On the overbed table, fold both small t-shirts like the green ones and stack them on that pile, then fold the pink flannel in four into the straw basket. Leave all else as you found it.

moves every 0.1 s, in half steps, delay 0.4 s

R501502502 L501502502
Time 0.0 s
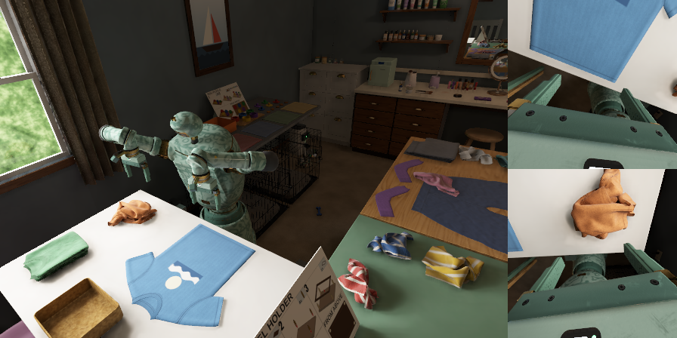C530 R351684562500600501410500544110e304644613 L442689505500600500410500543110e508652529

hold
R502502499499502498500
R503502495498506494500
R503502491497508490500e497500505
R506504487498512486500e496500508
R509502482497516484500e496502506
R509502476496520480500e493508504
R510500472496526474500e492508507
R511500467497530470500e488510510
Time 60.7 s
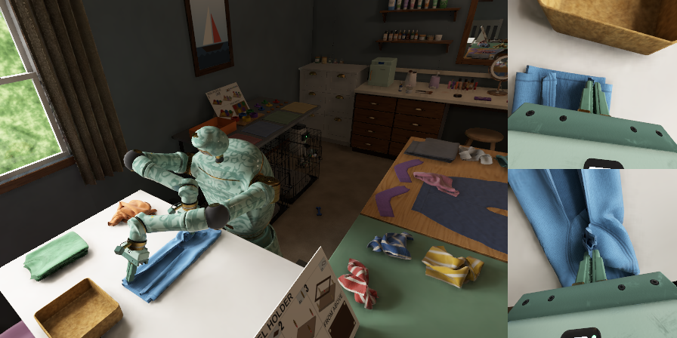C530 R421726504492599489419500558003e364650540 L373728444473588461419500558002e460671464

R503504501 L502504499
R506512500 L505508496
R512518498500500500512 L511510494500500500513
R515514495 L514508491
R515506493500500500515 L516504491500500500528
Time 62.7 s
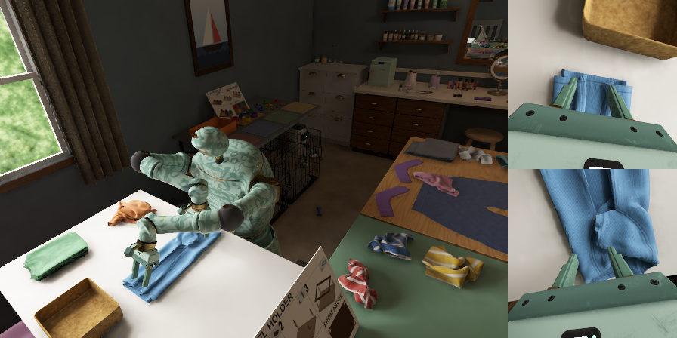C530 R431717500493599490419500558055e373646537 L387718437474589463419500558055e473665457

hold
B498501500
B489505500
B478510499
L506496504500500500500 B472513498
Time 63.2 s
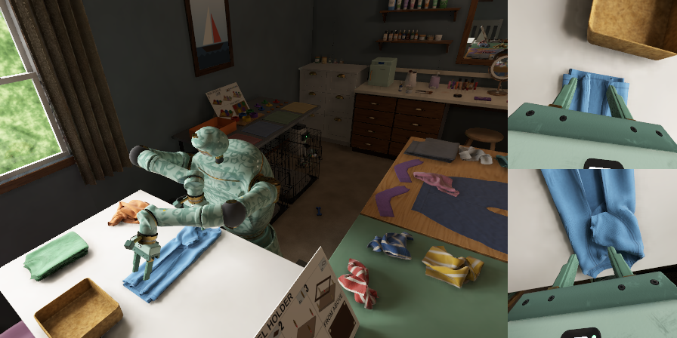C530 R430711501494599492419500558055e372643539 L388713437474590464419500558055e475663457

B477511498
hold
hold
hold
hold
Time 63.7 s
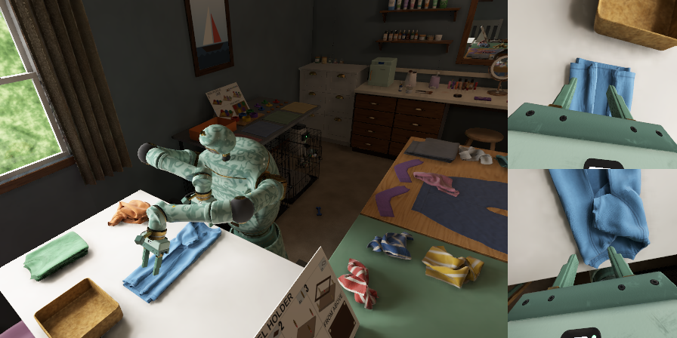C530 R440711507494599491419500559055e381643545 L398712444474590464419500558055e484662462

hold
hold
hold
hold
hold
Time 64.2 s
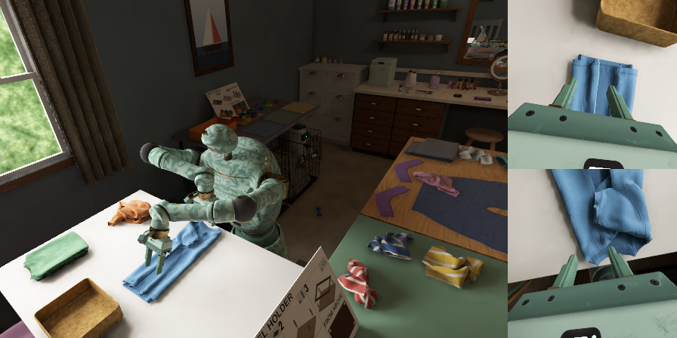C530 R440711507494599491419500559055e381643545 L398713444474590464419500558055e484663463

R485502511502486499500 L526498517500514494500
R469502521504470499500 L550498532501530489500
R462500525504464499500 L561494539502536487500
R462500525504464499500 L562494541502536487500
R462500525504464499500 L562496541503536484500
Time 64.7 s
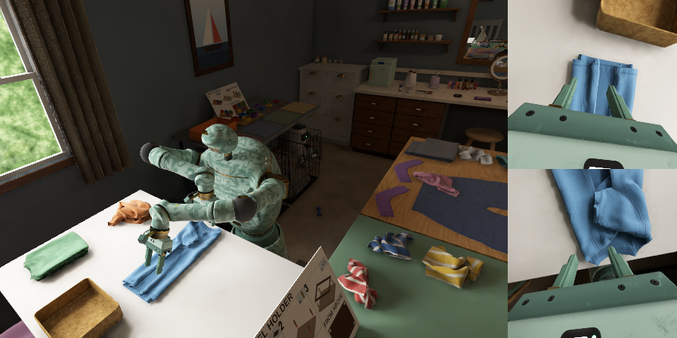C530 R438712507495600492417500555055e380644546 L400713445475590465421501561055e486662462

R462500525504466499500 L562496541503536484500
R462500525504466499500 L563496541501536485500
R462502525504464499500 L563496541501536485500
R462502525504464499500 L563496539503536484500
R462502525504466499500 L562496541503536484500
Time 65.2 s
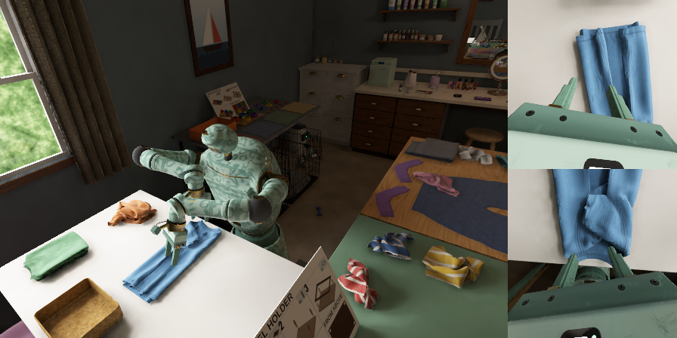C530 R427711514499600494403501522055e366650553 L417711456476594476449509585055e500661458

R462500525504466499500 L562496541503536484500
R466500524504464499500e469526529 L560496542504536486500
R479504519502464499500e480524517 L545502549503536489500
R496508514500466500500e490520503 L531510557504534492500
R504510511498466501500 L524512562504534492500
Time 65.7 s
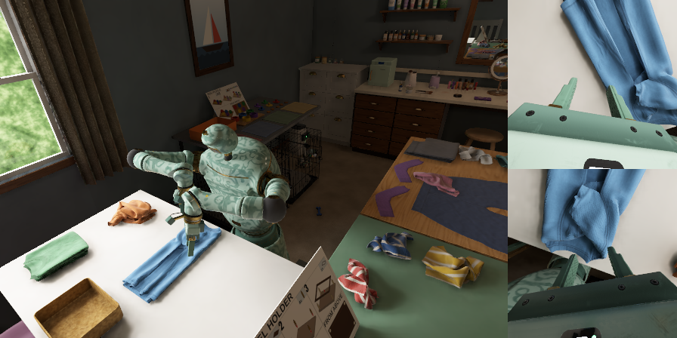C530 R418711520503600496400502493055e356658561 L432710465481597484477512597055e512660457

R506510511498466501500 L521514560506534492500
R504508511496466501500 L521514560506534494500
R504510511496466499500 L522514562504534494500
R506510511497464499500 L521514560504534494500
R504510511497464499500 L520514561504532494500
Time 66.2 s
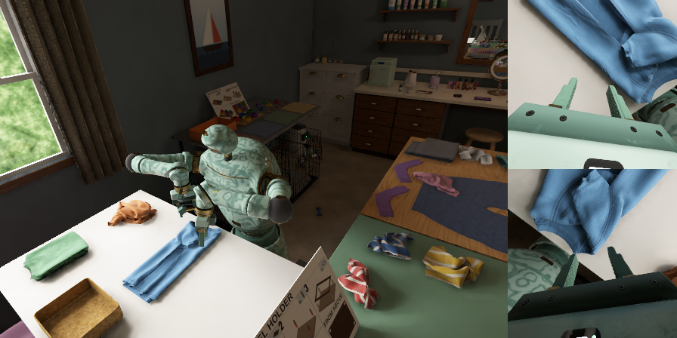C530 R415712524504600497408502461055e352664563 L440711479485599492510510599055e515661456

R504510511498464501500 L521514560506532494500
R504510511498466501500 L521512560506534494500
R506510511497466499500 L521514560504534494500
R506510511497468499500e496526499 L519516559504530494500
R507516508498480501500 L512520544503518495500
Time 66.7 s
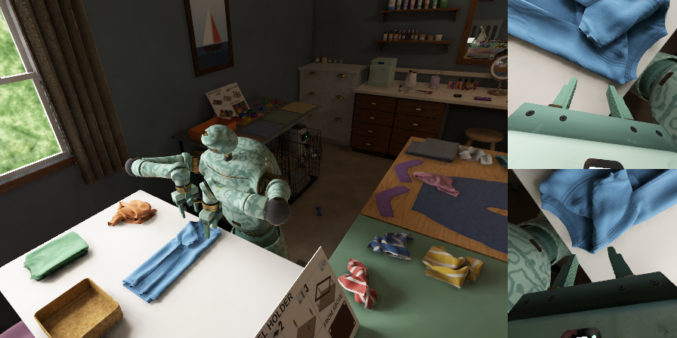C530 R416715527506600495426501433055e350670563 L446715496488599500540504592055e512662456

R510524505 L507524529
R511528503 L503528522
R509526501 L502528518
R507516502 L502518512
R503508501
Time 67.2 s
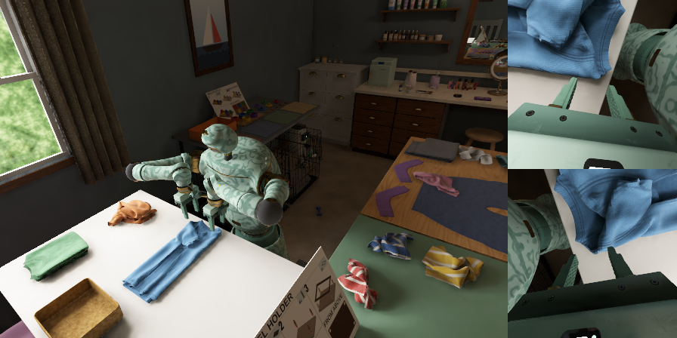C530 R418718529507600495442500419055e350676562 L449719508493600505558500581055e506663456

hold
hold
hold
hold
R498526501 L499524504
R496548499 L496546506
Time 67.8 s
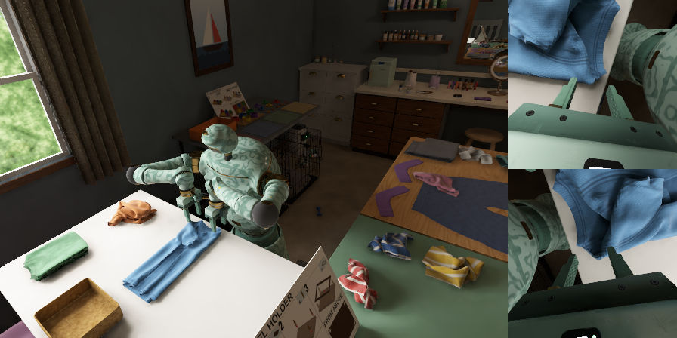C530 R419722529507600495442500419055e351678561 L450722511493600505558500582055e503665456

R496548499 L497544503500502500500
R500532500 L499530503
R503524501 L503522501
R500522500500500500492 L501522502500500500491
R497516497 L497514497
R496508495500500500490 L496508495500500500490
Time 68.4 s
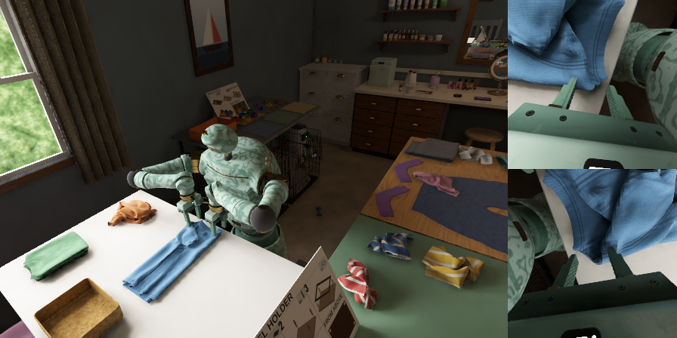C530 R418729529507600495442500419055e350685561 L449730511493600505558500581055e501670455

R494508494e499512503 L496508493
R493508492502500499490e500512500 L496508493502500499490
R493508492e498506501 L493508492
R495508491500500500490 L493508492502500499490
R493508490 L493508490502500499490
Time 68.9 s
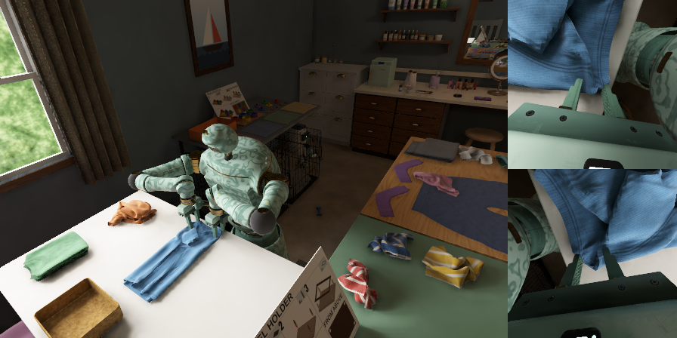C530 R418732528507600494442499419038e350688561 L449732511493600504558501581036e501672455

R493508492501500497491 L495508491500500500492
R493508492 L495508491
R493508492 L495508491
R493508490 L494508489
R493508490 L495508491
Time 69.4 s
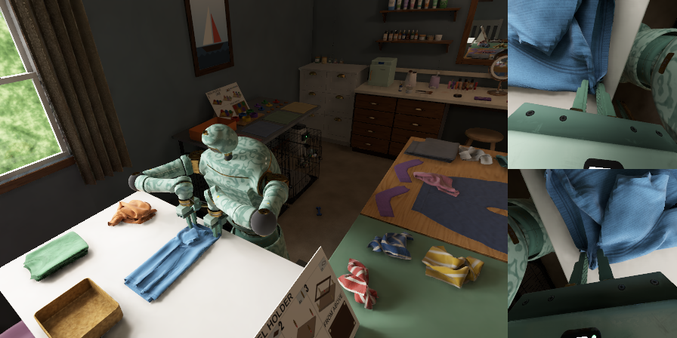C530 R416732526507600494442499419009e350689562 L447732509493600505558500581009e501673455

L496508493
hold
hold
hold
R496484495 L498484494
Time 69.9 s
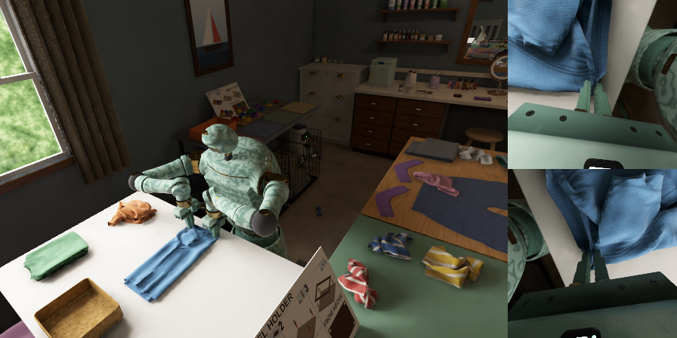C530 R415732524508600495442500419009e349690562 L446732507493600505559500581008e502673454

R495460491 L494460489503500501500
R495446491497500499495 L494446487503500501495
R495442491 L494444489501500502500
R489446485499500498500 L486446483501500502500
R484452476499500496500 L481452473501500504500
